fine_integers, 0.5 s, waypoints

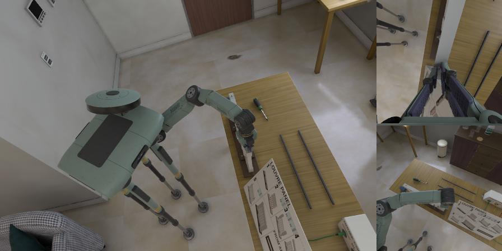R 303 -563 1069, 0 0 -100, 76 -65 0, 7. Base. Camera -238 -848 2170, 40 47 -79, 47 -84 -26
30263,-56296,106882,-28511,-13129,-29,734,0,0,0

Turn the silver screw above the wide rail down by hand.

30138,-55899,106880,-31214,-3312,-33,0,60,25,2
